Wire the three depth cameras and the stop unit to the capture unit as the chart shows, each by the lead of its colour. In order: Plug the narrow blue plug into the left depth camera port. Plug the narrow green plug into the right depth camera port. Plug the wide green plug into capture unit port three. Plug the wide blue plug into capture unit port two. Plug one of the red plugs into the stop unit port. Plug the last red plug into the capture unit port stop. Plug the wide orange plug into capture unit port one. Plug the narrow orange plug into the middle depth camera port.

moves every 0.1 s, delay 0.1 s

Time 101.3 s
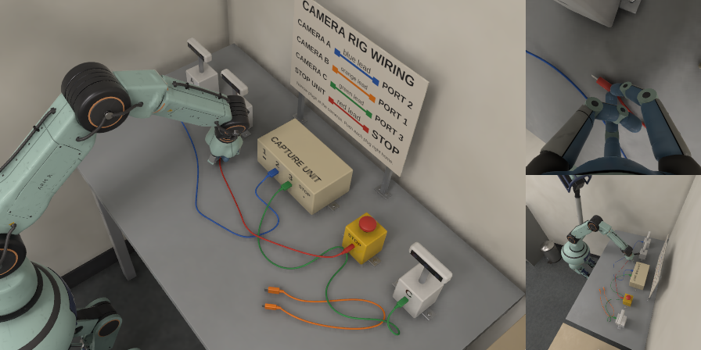C550 R468786505481592534544539419012t500529601i507499644m494499644e422679443

Rt500500501i477501487m522501487
Ri476502486m523502486
hold
hold
R498491498
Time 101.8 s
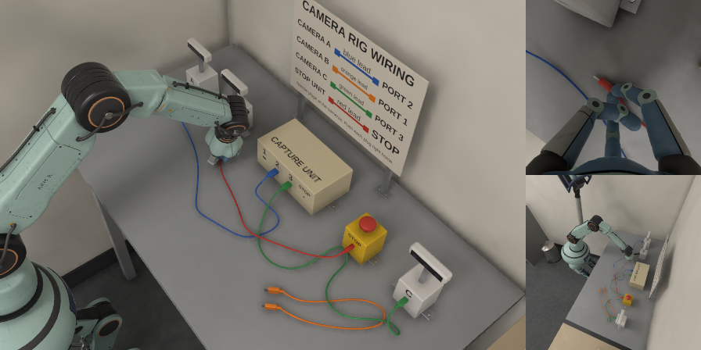C550 R468786505481592534544539419012t500529603i506502645m493502645e422679443

R496480494500502500500
R495470489500507500500
R495462483500512500500
R499458475499519500500
R504458469499524500500
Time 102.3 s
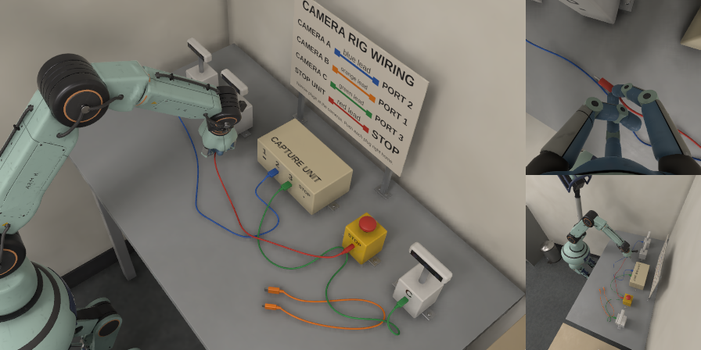C550 R466772499487592537532539414012t500529603i506503645m493503645e415669438

R508465466499526500500
R512472465499527500500
R515480466499527500500
R518485465499527500500
R519492466499527500500
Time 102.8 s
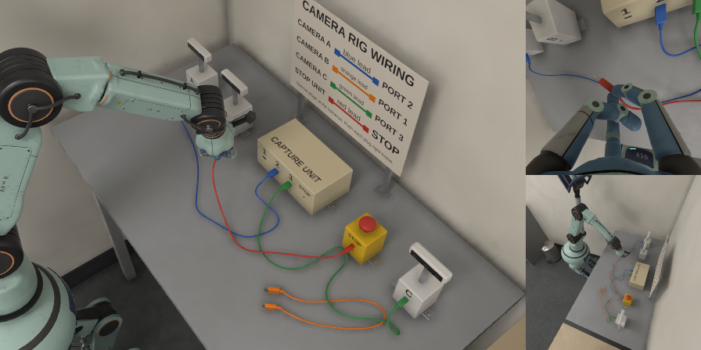C550 R473756480506592538486538409012t500529603i506503645m493503645e401656425

R520498467499527500500
R523505467499528500500
R524512468499527500500
R524520472499525500500
R524527476499523500500
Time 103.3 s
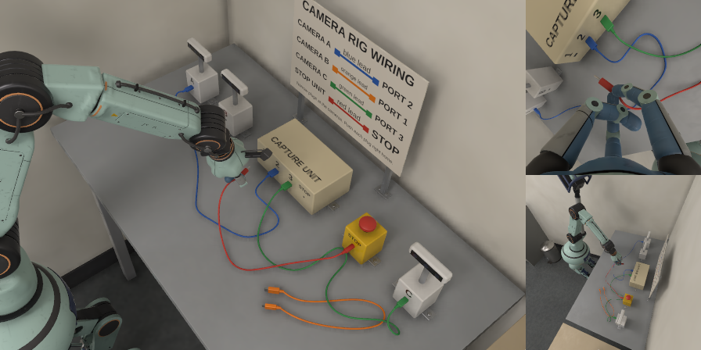C550 R484757463521593531446537425012t500529603i506503645m493503645e400655421

R520531482499518499500
R515532488499514499500
R511528493499508500500
R508522496499503500500
R504512498
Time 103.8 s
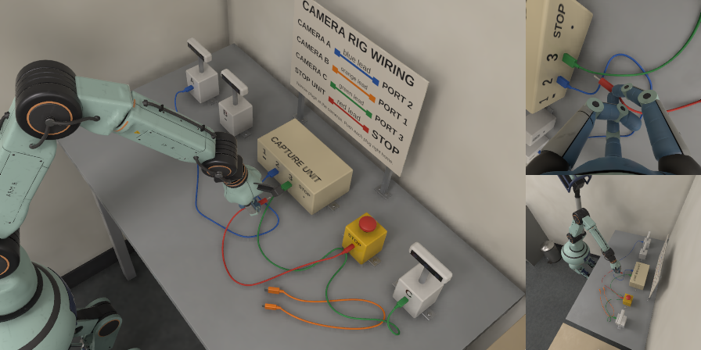C550 R495774454529593522425536445012t500529603i506503645m493503645e410661422

R501504499
hold
hold
hold
hold
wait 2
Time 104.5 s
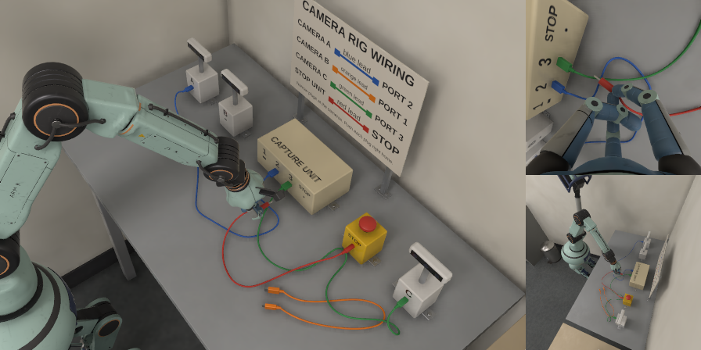C550 R495776453529593521425536445012t500529603i506503645m493503645e412662423

hold
hold
R512501502501500499500
R524502503501500498500
R531502504501500498500
R532502504502500498500
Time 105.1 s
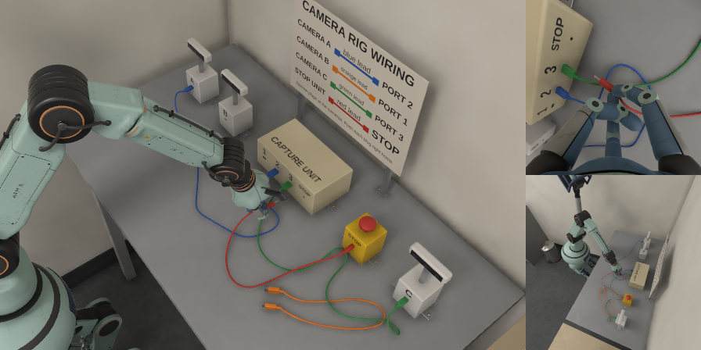C550 R500776454530593522425538445012t500529603i506503645m493503645e415664423

R526501503502500498500
R520501503501500498500
R511501502501500498500
R504500500
hold
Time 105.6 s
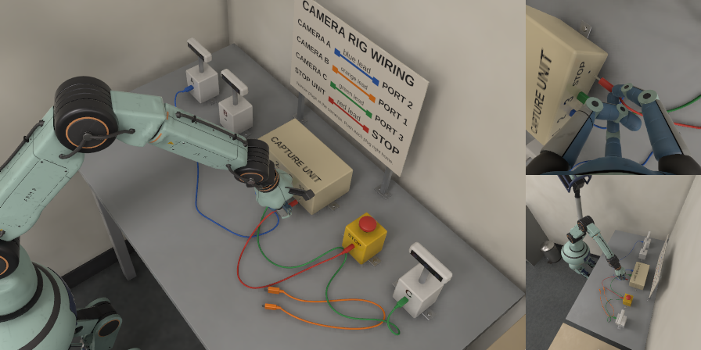C550 R513777456533591524427541446012t500528603i506503645m493503645e423671424

hold
hold
hold
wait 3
R501501502
R501502504
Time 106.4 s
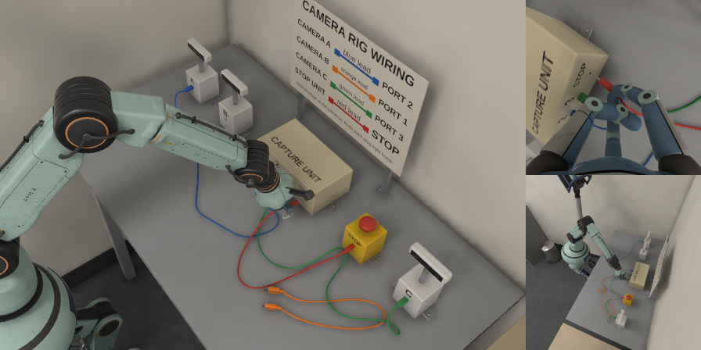C550 R513777455534591525427542446012t500529603i506503645m493503645e423670424

R502501504
R503500502
R503500502
R502500502
R502500502
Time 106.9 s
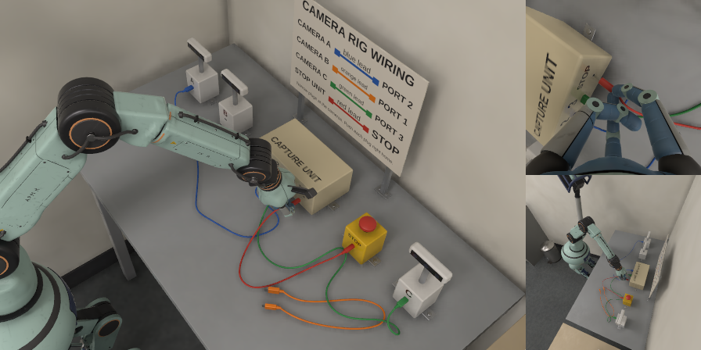C550 R515777457534591525427542446012t500529603i506503645m493503645e424672424

R503500502
R504500503
R504500504i493496495m508496495
R505500504i489493491m513493491
R507500505i487490489m516489487
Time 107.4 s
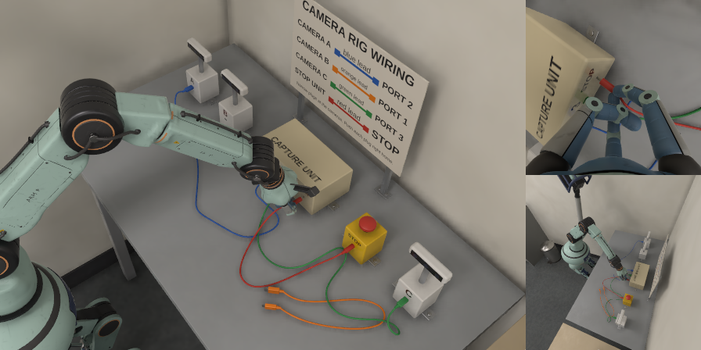C550 R516777458533591524427541446013t500529603i506505645m493505645e425673425

R508499506i484489488
R508498507t500500499i484489488m516490488
R510499508t500499498
R510500508
Rt500500499i492495495
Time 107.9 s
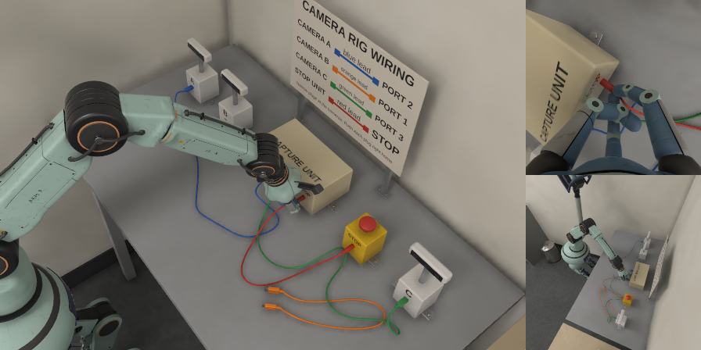C550 R518777460532591524426540446014t500528601i507505645m493505645e426675426

R508500506i487490491
Rt500500501i486489490
hold
Rt500500501i486488490
hold
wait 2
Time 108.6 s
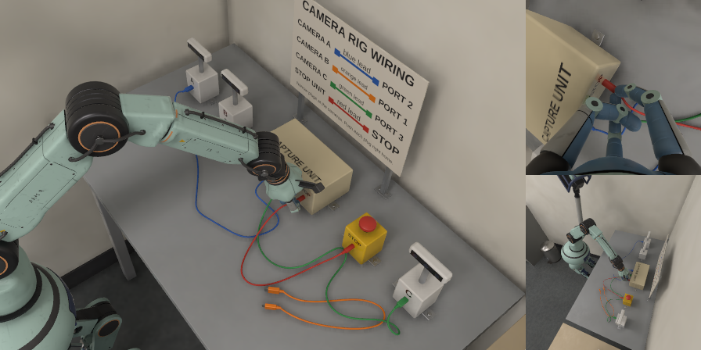C550 R519776460532592524426540446016t500528602i507507645m494507645e427675426

R503502502
R499503499
R496503497
R495502497
R497501498i486495492m516494489
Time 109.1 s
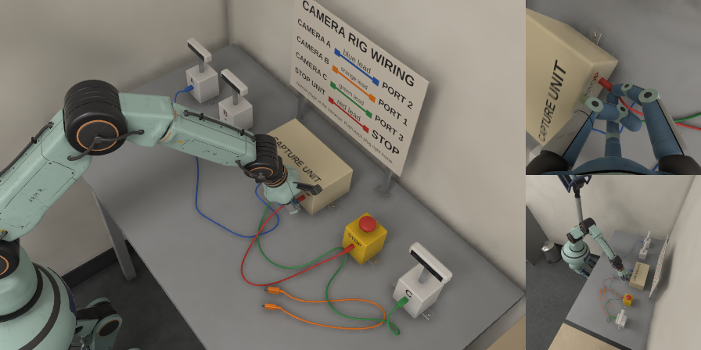C550 R517777459533591524427541446012t500528602i507501644m494501644e426674425

R499500499
Ri486497492
Rm516496489
Ri486496492
hold
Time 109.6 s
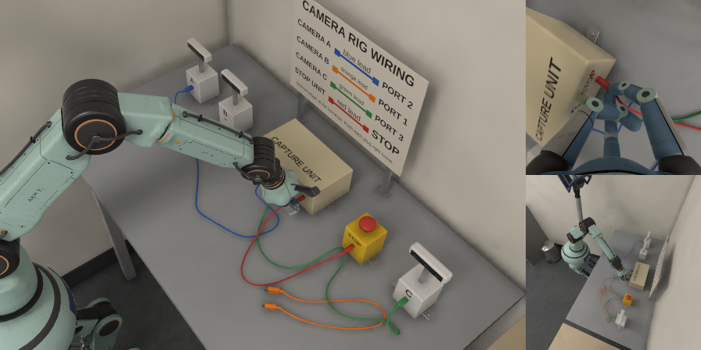C550 R516778459534591525427542446013t500528602i507497643m494497643e425673425

Rt500500499i505504502m495503502
Ri511507502m489507502
Ri509506501m490507501
Ri511507502m489508502
Rt500500501i503505502m497505502
Ri499504502m501504502
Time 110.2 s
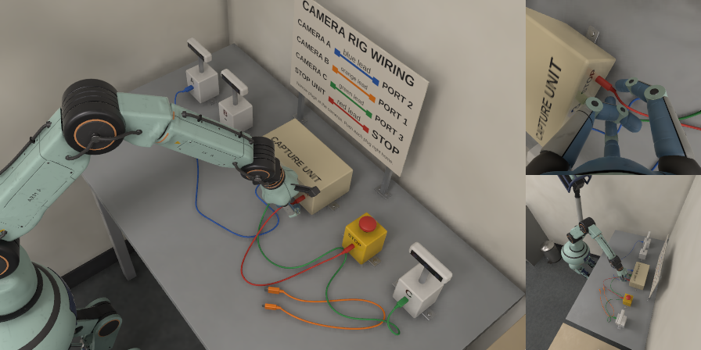C550 R516778459534591525427542446026t500528601i517503645m483504645e425673425

Ri496503501m504502501
Rt500500501
hold
hold
R499494499i499500500
R497488498
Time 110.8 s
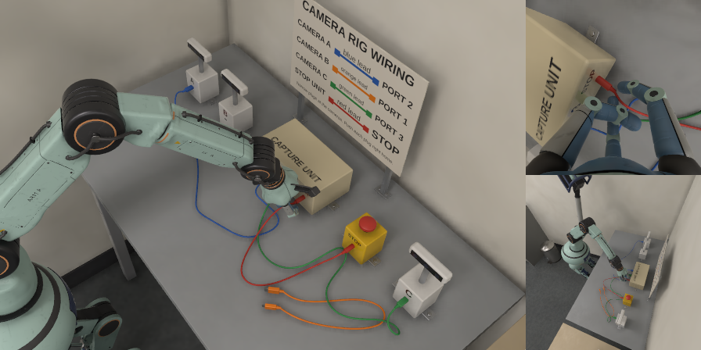C550 R516778459534591525427542446024t500528602i514507646m486507646e425673425

R496482497
R496478496500499501500
R496477493500494501500
R496480489500488500500
R498485485500481500500m500500501
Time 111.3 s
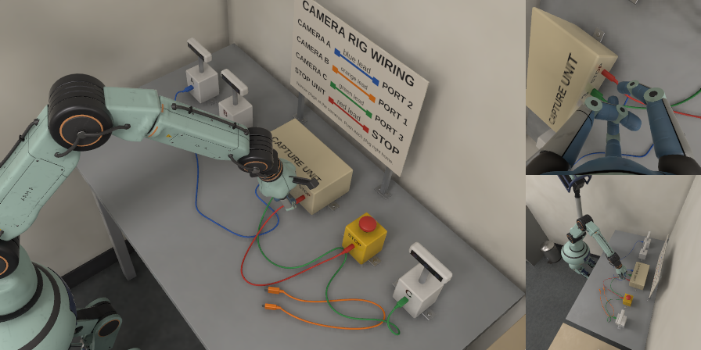C550 R514768457532591526429541443023t500528603i513507646m486507646e420668423

R499490480501476501500
R500494477501473501500
R500497475501472501500
R500499474501472501500
R501501474501473500500
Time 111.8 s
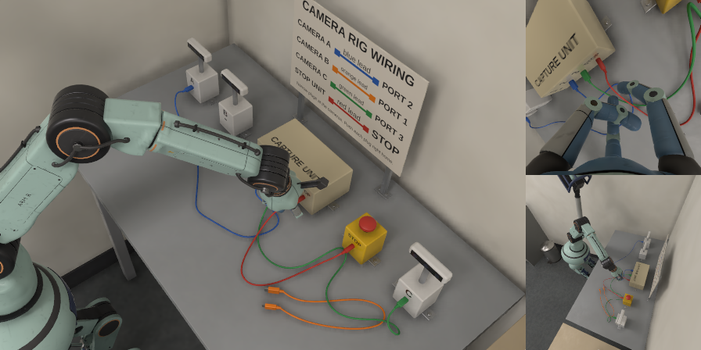C550 R513762446517591538461542418023t500528603i513507646m486507647e424669416

R501503473501472500500
R501505472500472501500
R502507472500472501500
R502507474501473501500
R502507474501473501500
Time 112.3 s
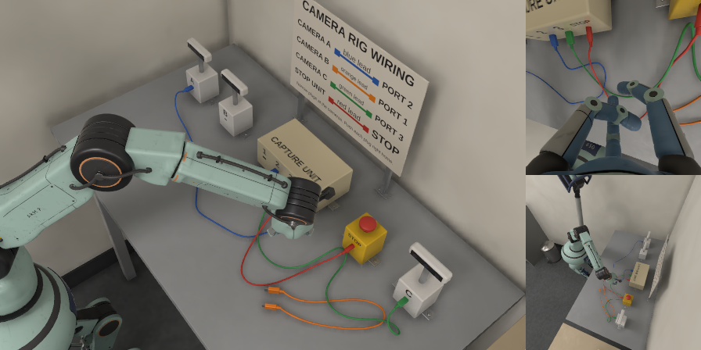C550 R513763433498590543502543410023t500528603i513507646m486507647e434679408

R501508474501472500500
R501510474501472500500
R501510476500473501500
R501511476500472501500
R500512477501473501500
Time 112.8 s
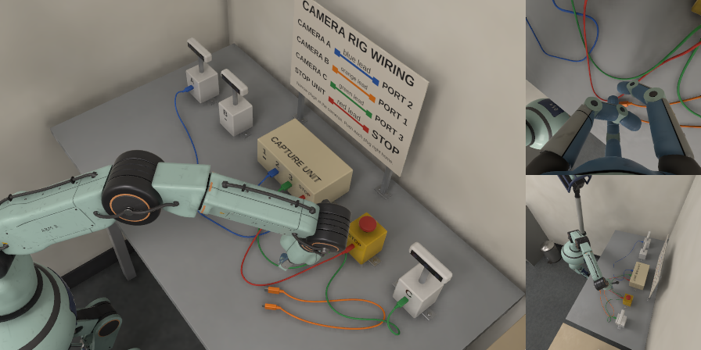C550 R513768417474590535552544427023t500528603i513507646m486507647e445695401

R500513478501473501500
R499513479500472501500
R499512484500475500500
R498511489500479500500
R497510493500484501500
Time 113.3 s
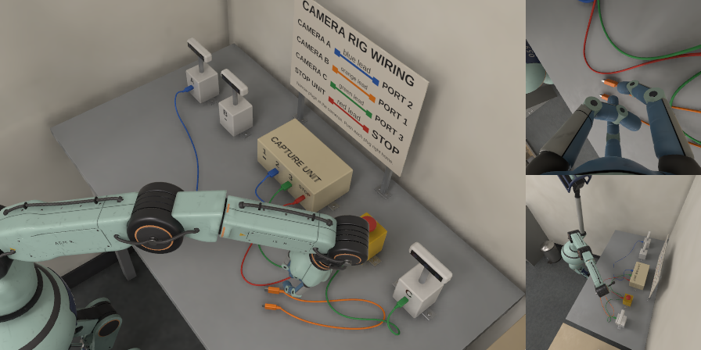C550 R512775405459589519581545462023t500528603i513507646m486507647e452712399

R497509495500489501500
R498506498500495500500
hold
hold
R500500500500500500500
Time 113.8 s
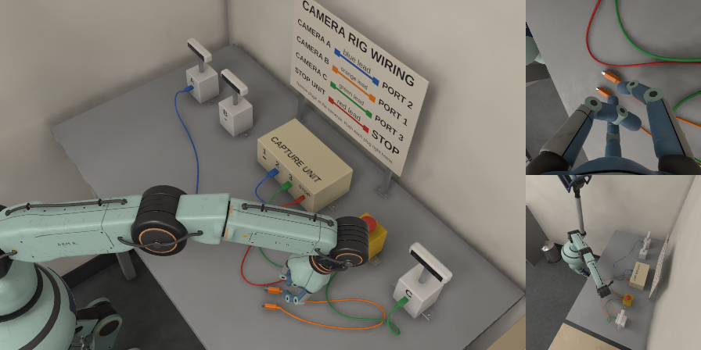C550 R511779402456589512586545477023t500528603i513507646m486507647e452715400

hold
hold
R497502503500495500500
R494505505500490500500
R494507505500490500500
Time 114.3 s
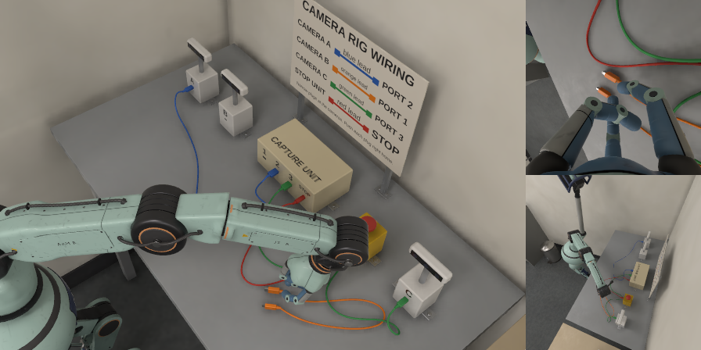C550 R511779402456589511587545479023t500528603i513507646m486507647e452714400

R496509503500493500500
R498510502
R499510501
R500509500
R500507500
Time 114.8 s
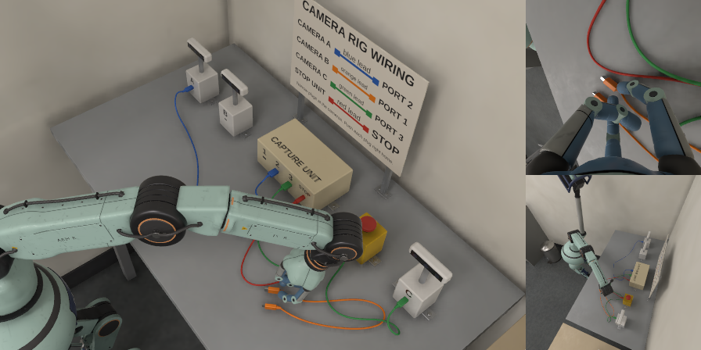C550 R509784404455589506588546488023t500528603i513507646m486507647e452712403

hold
hold
hold
hold
hold
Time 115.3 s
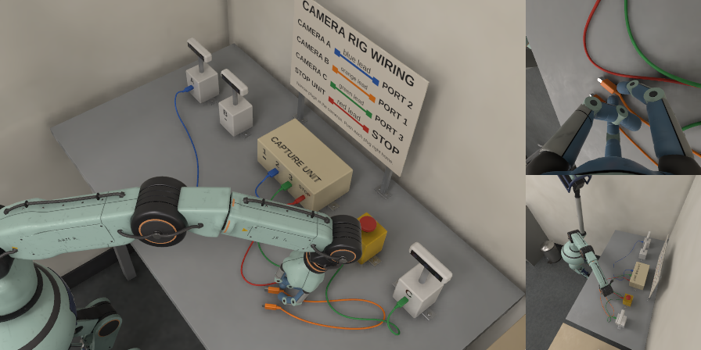C550 R509786404455589506588545488023t500528603i513507646m486507647e452713403

hold
Ri490495498m509496499
Ri487493495m513493494
hold
Ri491495494m510494493
Ri487495491m514494490
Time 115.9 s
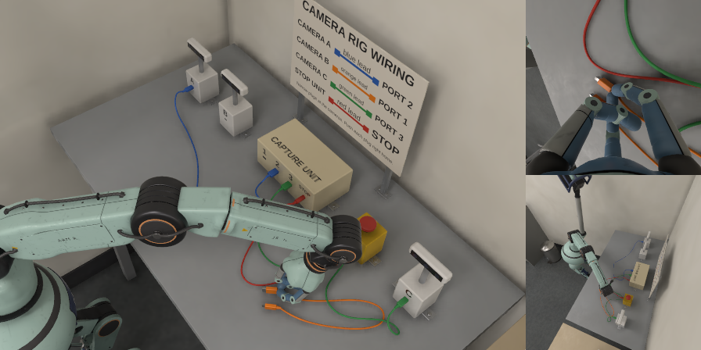C550 R509786404455589506588545488012t500528603i507502645m493502645e452713403

Ri482495488m519494488
Ri480497487m520497487
Ri478500487m522499487
Ri477502486m523502486
hold
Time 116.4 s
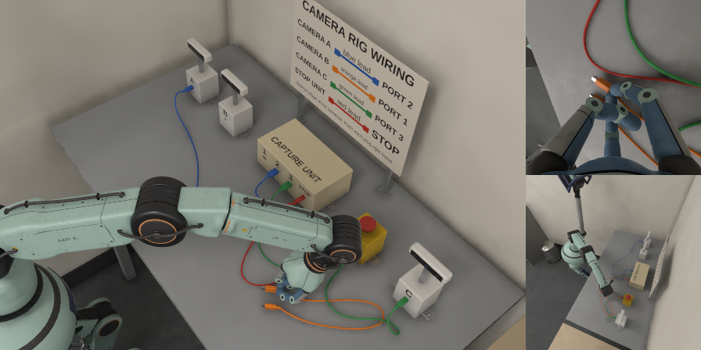C550 R509786404455589506588545488011t500528603i507500644m494500644e452713403

hold
hold
R498493504501502498500
R494485508502506495500
R491481512503512490500
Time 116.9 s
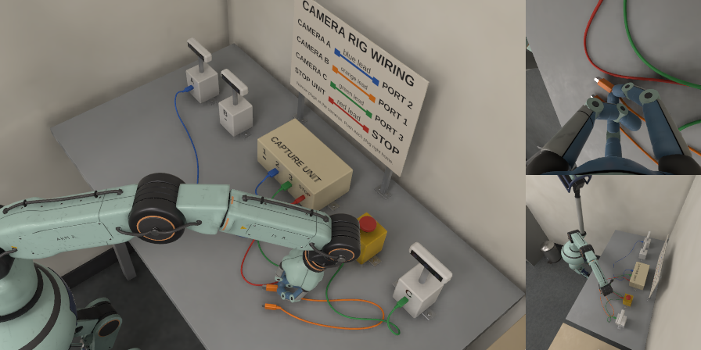C550 R508784405457590508589544487012t500528603i507503644m494503644e451710403

R489482516503518486500
R487484518504522485500
R487487520504523484500
R487489521503523484500
R486490522503524484500
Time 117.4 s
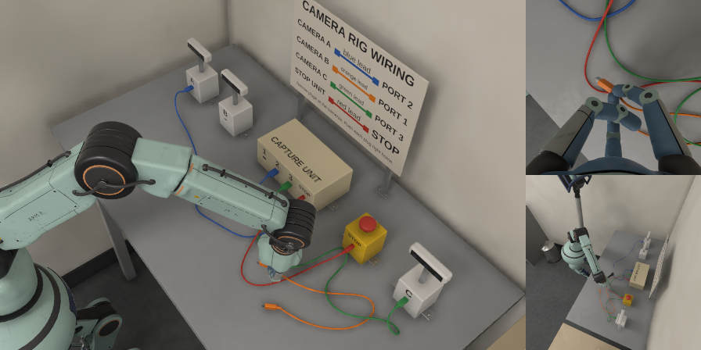C550 R503776415488596524587522455012t500528603i507503644m494503644e435680406

R486492524503524484500
R486494525503523485500
R485494526502523484500
R485495527502523484500
R485496529502523483500
